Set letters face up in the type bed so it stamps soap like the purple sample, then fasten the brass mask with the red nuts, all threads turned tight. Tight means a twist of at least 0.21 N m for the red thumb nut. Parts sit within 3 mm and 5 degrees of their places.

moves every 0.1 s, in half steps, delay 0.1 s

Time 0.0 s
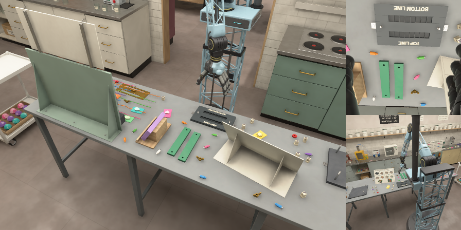C542 R559727572500600500589500454152t500408676i530590678m500590678r470590678e546553619

hold
Ri500503499r500503499
Ri500513494r500513494
Ri500521490r500521490
Ri500528482r500528482
Ri500521485r500521485
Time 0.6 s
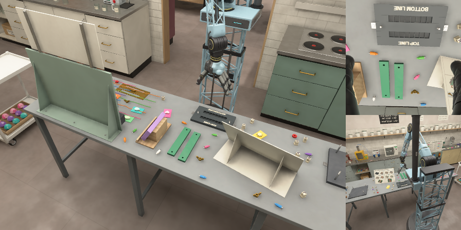C542 R559727572500600500589500454152t500408676i530606671m500590678r470606671e546553619

Ri500512490r500512490
hold
Ri500508494r500508494
Ri500507494r500507494
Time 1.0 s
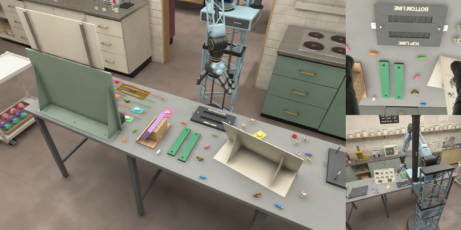C542 R559727572500600500589500454152t500407676i530618663m500590678r470618663e546553619

R504490499i500505496r500505496
R511476494i500503497r500503497
R521456490
R532434484502500498500
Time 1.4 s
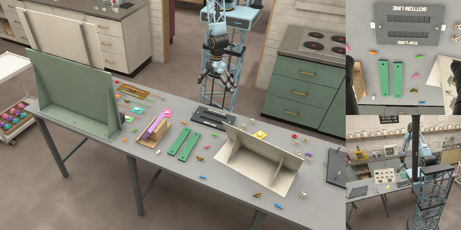C542 R561724571500600500589500454152t500407676i530623659m500590678r470623659e547551620

R551418474507500497500i500504497r500504497
R567412463509500496500
R585418455511500494500i500503497r500503497
R599430447511500494500i500501499r500501499
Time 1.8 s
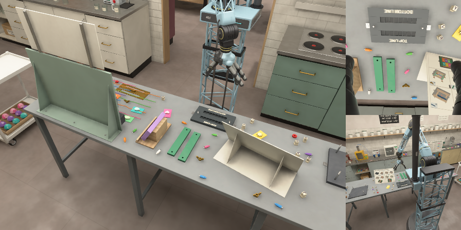C542 R572706565502600504589500454152t500407676i530624657m500590678r470624657e549544627

R608446443511500494500
R612458442511498494500
R615466441509498494500
R617474439509500494500
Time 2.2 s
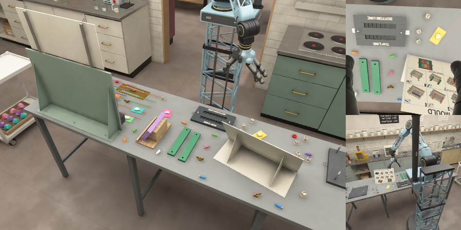C542 R595695553505599512589501454152t500407676i530625657m500590678r470625657e556545623

R619480441509500494500
R617486439509500494500
R617488439509500494500
R617490439509500494500
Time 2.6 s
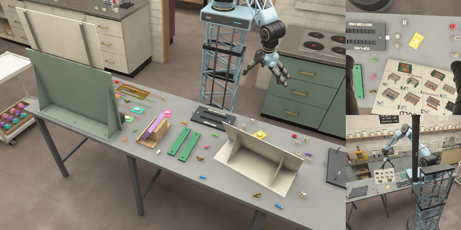C542 R621691540509598519589501454152t500407676i530625657m500590678r470625657e567555611

R617492439508500493500
R617492441508500493500
R607492447507500495500
R592492454505500497500
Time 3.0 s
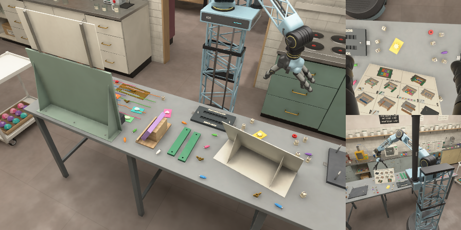C542 R646689527513596526589500454152t500407676i530625657m500590678r470625657e581569600

R571494464
R548496475500500498500
R525498487
R509498494
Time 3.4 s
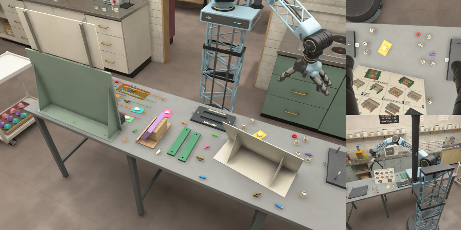C542 R660688520514595529589501454152t500407676i530625657m500590678r470625657e593581594

R500500500
hold
hold
hold
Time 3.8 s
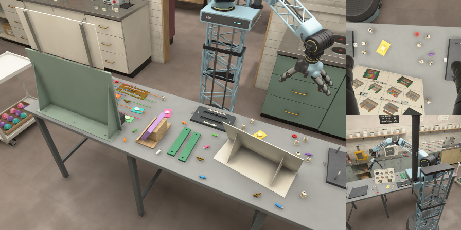C542 R660688520514595528589500454152t500407676i530625657m500590678r470625657e594582594

R486500507e481492504
R468500518
R443498529
R427496538
R408498548
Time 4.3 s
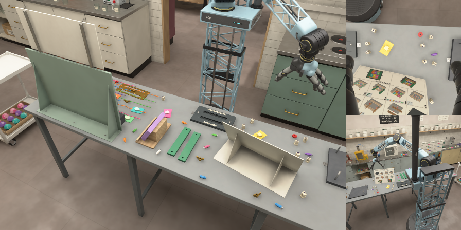C542 R654688523514595528589500454152t500407676i530625657m500590678r470625657e588578595

R392498555
R384498557
R383498559
R385498559
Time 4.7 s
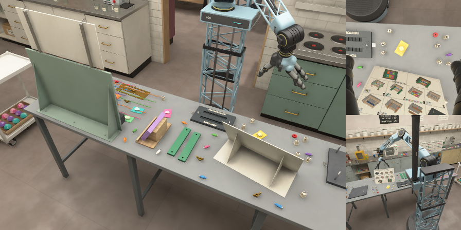C542 R632688534514595528589500454152t500407676i530625657m500590678r470625657e572565603

R385498559e425458547
R383498559
R383500559
R386500558
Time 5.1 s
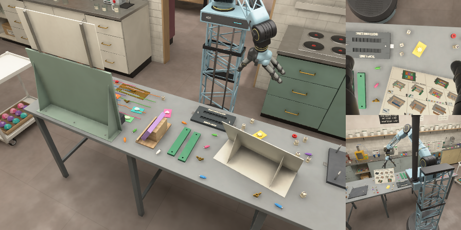C542 R608688547514595527589500454152t500407676i530625657m500590678r470625657e556555614

R385500559
R386500558
R388498556
R401500551
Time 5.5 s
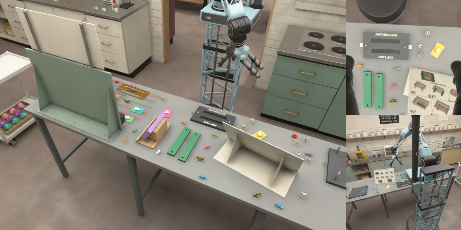C542 R583688560515595527589500455152t500407676i530625657m500590678r470625657e544548625

R419500542
R440500530
R459498518
R481500510
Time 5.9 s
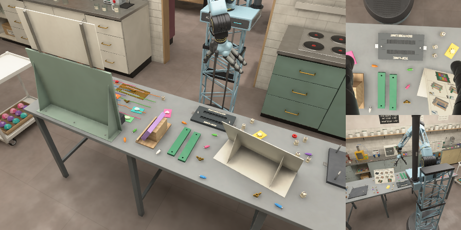C542 R565688569515595528589500454152t500407676i530625657m500590678r470625657e536544634

hold
R500500500500500500500
hold
R498500502
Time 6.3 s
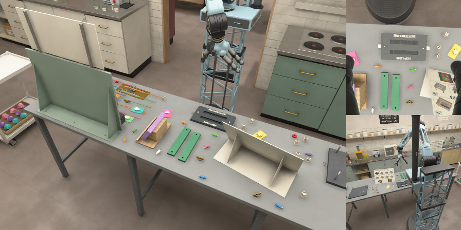C542 R562688570514595528589500455152t500407676i530625657m500590678r470625657e535543635

R486500507
R472500515
R449498526
R429498536
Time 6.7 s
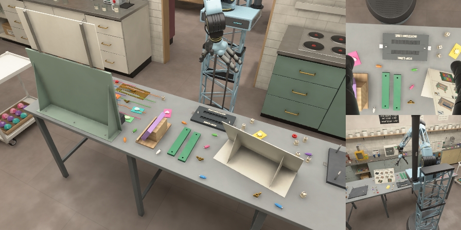C542 R559688572514595528589500455152t500407676i530625657m500590678r470625657e534543636

R408500546
R397500554
R390500556e457492550
R388500558e455496550
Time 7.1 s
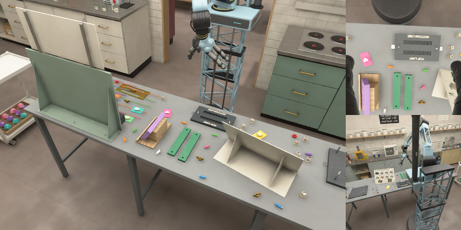C542 R541687581515595528589500455152t500407676i530625657m500590678r470625657e528541645

R386500558
R388500558
R390500558
R388500558
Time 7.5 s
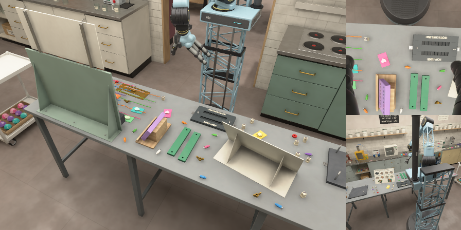C542 R517688594515595528589499455152t500407676i530625657m500590678r470625657e519540656

R386500558
R388500556
R390500556
R394500555
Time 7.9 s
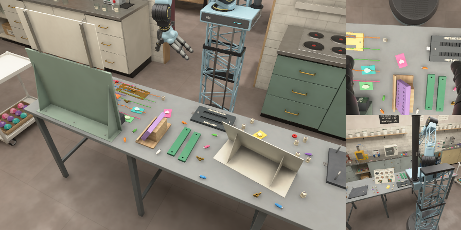C542 R492687606515595528589499454152t500407676i530625657m500590678r470625657e511541665

R404500547
R420500540
R443500529
R463500519
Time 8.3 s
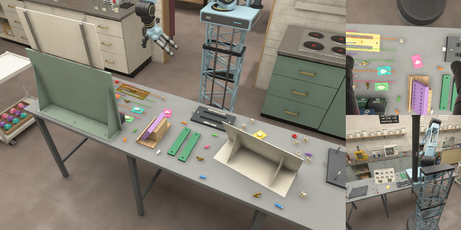C542 R472688617515595528589499454152t500407676i530625657m500590678r470625657e505543671

R482500508
R495500503
R500500500
hold
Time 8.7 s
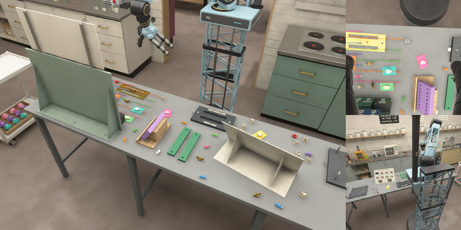C542 R467688619515595528589500455152t500407676i530625657m500590678r470625657e503544673

R498500502
R486500507
R472500515e485508515
R449500526
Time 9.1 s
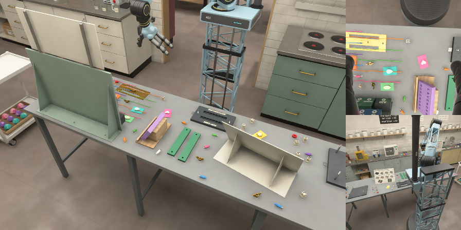C542 R465688620514595528589500455152t500407676i530625657m500590678r470625657e503544673

R429500536
R411500544
R399500552
R390500556
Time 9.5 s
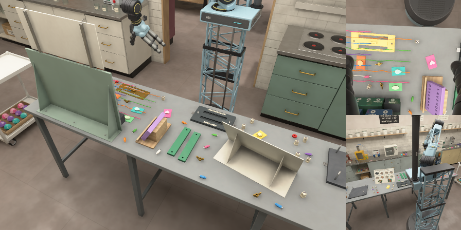C542 R451688627515595528589500454152t500407676i530625657m500590678r470625657e497548678

R388500558
R388500558
R388500556
R388500558
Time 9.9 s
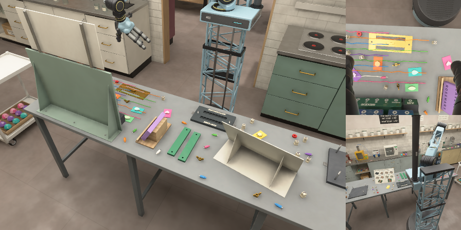C542 R427687639515595528589499454152t500407676i530625657m500590678r470625657e489556683

R388500556
R388500558e456560523
R388500556
R388502556
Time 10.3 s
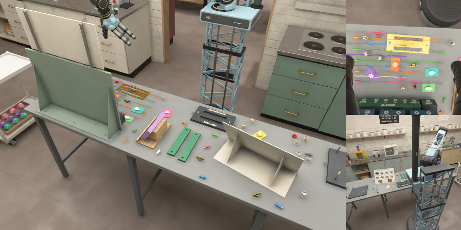C542 R403687652515595528589499454152t500407676i530625657m500590678r470625657e479568688

R391502552
R404500547
R422500539
R443500529
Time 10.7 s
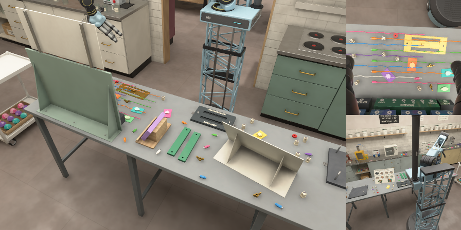C542 R380687664516595528589499454152t500407676i530625657m500590678r470625657e470586689

R462500516
R480500506
R496500501
hold
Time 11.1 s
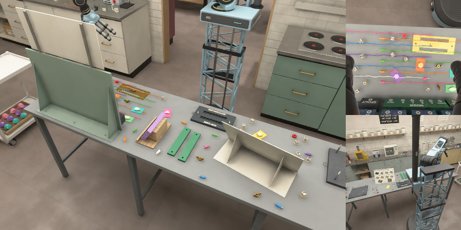C542 R371688668515595528589499454152t500407676i530625657m500590678r470625657e467596688

hold
hold
hold
R516500493t500503500m500497500
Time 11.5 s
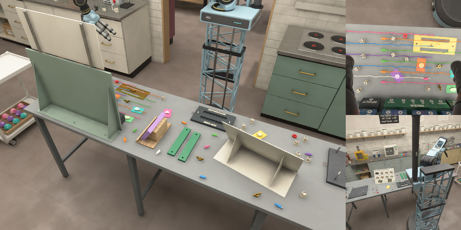C542 R371687668514595528589500454152t500407676i530625657m500590678r470625657e467595688

R534502485t500507500m500493500
R557504473t500510500m500490500
R577506465498498500500t500511500m500490500
R595508455t500510499m500490499
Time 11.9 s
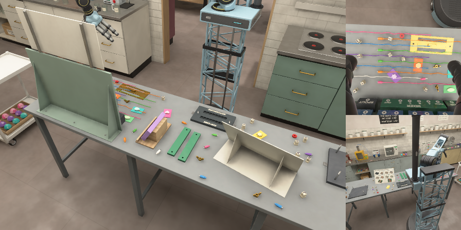C542 R377688665514595528589500454146t500414676i530625657m500583679r470625657e469587689

R606508451496498499500t500508499m500490499e541418509
R616508447494496501500t500507500m500489500e539422508
R620510446494496499500t500506500m500489500
R620510444494496499500t500507500m500489500
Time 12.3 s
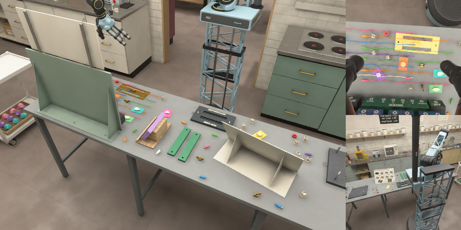C542 R399690655512596527590500457123t500424676i530625657m500570678r470625657e478569690

R619510441494494499500t500507500m500488500
R618510443494494499500t500508500m500488500
R620510446494496499500t500508500m500488500
R620510444492496498500t500509500m500488500
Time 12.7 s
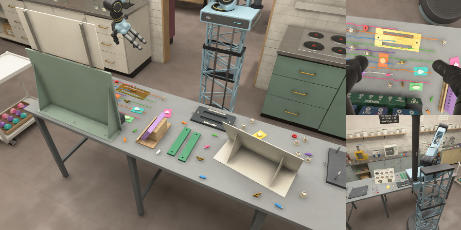C542 R425693642511597524592500460102t500431676i530625657m500557678r470625657e488556687

R618512443492494498500t500509500m500488500e533466487
R618512443494494499500t500509499m500488500e530472482
R618510443494494499500t500509500m500488500
R620510444494496499500t500510500m500488500
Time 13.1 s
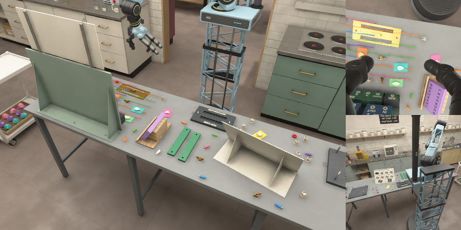C542 R451696630509598520593498464079t500441676i530625657m500543678r470625657e496548683

R620512444494496499500t500510500m500488500
R618512445494494499500t500511500m500488500
R618510445495494497500t500511500m500495500
R618510445495494497500t500512500m500495500
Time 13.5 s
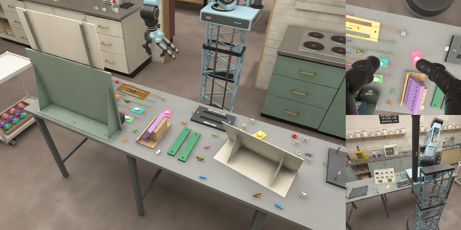C542 R477698618508598516595497468054t500451676i530625657m500529678r470625657e504542675

R618512443494494499500t500512500
R618512443494496499500t500512500
R618512445494496499500t500512500
R618510445494494499500t500503499i500499501m500495499r500499501
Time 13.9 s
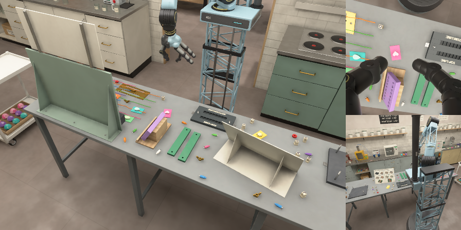C542 R502701605508599513596496472037t500464676i530625657m500525678r470625657e512540665

R618510445494494499500t500508497i500495504m500485495r500495504
R618512443494494499500t500502500i500499500m500500501r500499500
R620512444494494499500t500502500i500501499m500501500r500501499
R618512443494494499500t500508499i500498502m500494498r500498502
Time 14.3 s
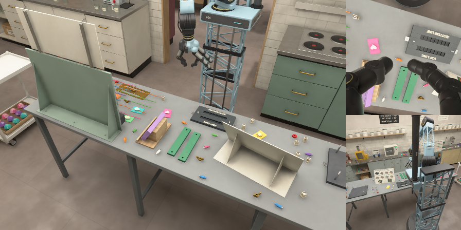C542 R528703593508599510597495476020t500472675i530622659m500516676r470622659e521540653

R618510445492494498500t500502501i500502499m500504501r500502499
R618512445492494498500
R618512445494496499500e551514443
R618512443494496499500e553516444
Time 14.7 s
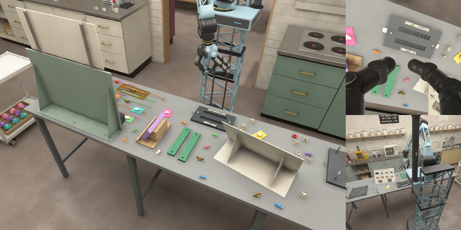C542 R553706581508600505598493480021t500475675i530624658m500520677r470624658e532541640

R618510443494494499500
R618510445494494499500m500501500
R618512445494494499500
R618512445494494499500
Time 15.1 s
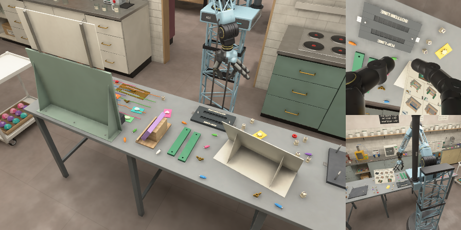C542 R579709569508600502598493484026t500474676i530625657m500523678r470625657e545545628

R616512445494496499500
R603510450
R586508459496498499500
R563506471
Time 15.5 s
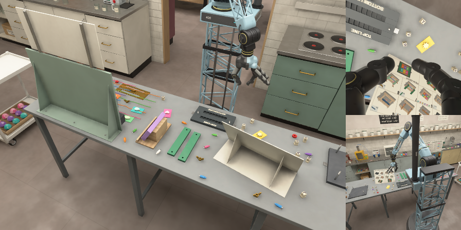C542 R604711557508600500599492487026t500474676i530625657m500524678r470625657e559550617

R543502480
R522500490
R507500497
hold
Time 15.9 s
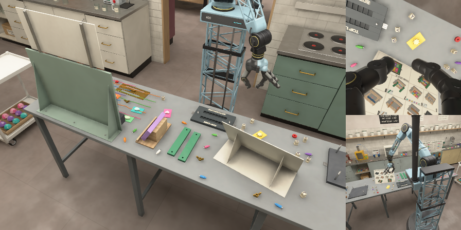C542 R614712552508600499599492488026t500474676i530625657m500524678r470625657e566553613

hold
R500500500
R500504500
R500512500e496514499
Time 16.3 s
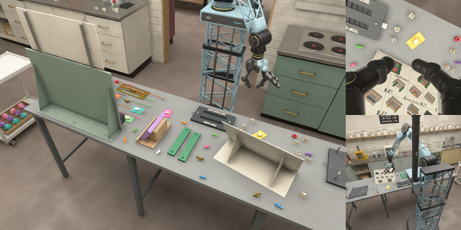C542 R614712552509600499599491488026t500474676i530625657m500524678r470625657e566553613

R500522500e496524501
R500530500e500532502
R500538500e500538500
R500546500e501544496
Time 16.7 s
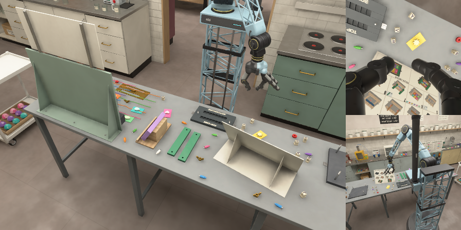C542 R614717552509600499599491488026t500474676i530625657m500524678r470625657e566558613

R498548500e501546496
R498546500e500544498
R500542502e500542500
R500540502e502540500
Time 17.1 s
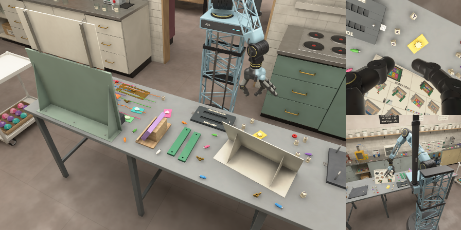C542 R614727552509600499599491488026t500474676i530625657m500524678r470625657e566567612

R500540500e502542500
R500542500e500544500
R500544500e500544500
R500544500e500544498
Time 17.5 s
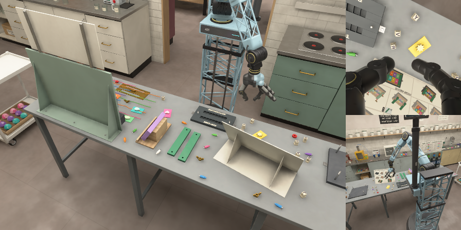C542 R614736552509600499599491488026t500474676i530625657m500524678r470625657e566576612

R500542500e500542500
R500542500e500542500
R500540502e500542500
R500538502e500540502
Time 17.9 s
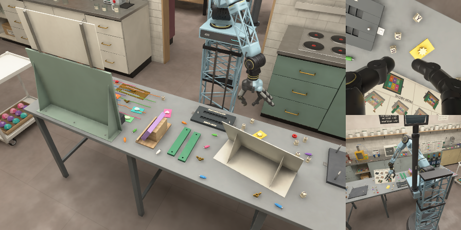C542 R614745552509600499599491488026t500474676i530625657m500524678r470625657e566586612

R500540500e500542502
R500546500e500546498
R500542500e500542500
R500542500e500542500
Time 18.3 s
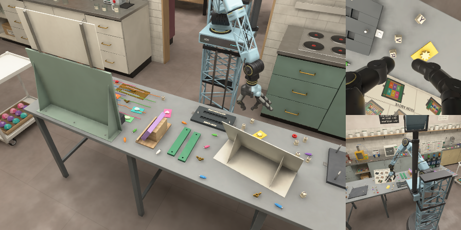C542 R614755552509600499599491488026t500474676i530625657m500524678r470625657e566595612

R500540502e500542500
R498540500e500540500
R498538500e500540500
R500538500e500540500
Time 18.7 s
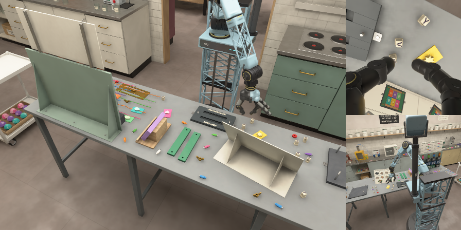C542 R614763552509600499599491488026t500474676i530625657m500524678r470625657e566604612

R500538500e500540500
R500536500e500538502
R500532502e499536504
R500522502e499528506
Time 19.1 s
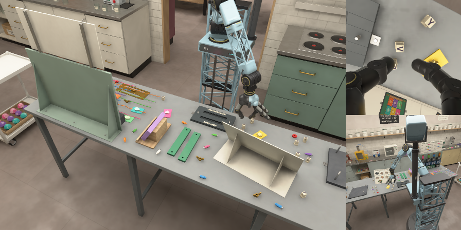C542 R614772552509600499599491488026t500474676i530625657m500524678r470625657e566612612

R500512500e499516504
hold
hold
hold
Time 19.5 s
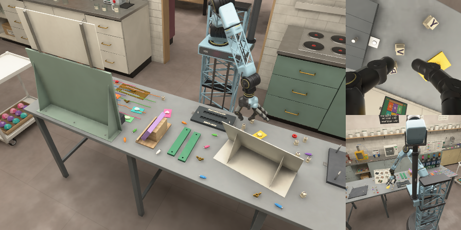C542 R614775552509600499599491488026t500474676i530625657m500524678r470625657e565616613

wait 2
R500524500
R498548500
R498556500502498500500
R500550502
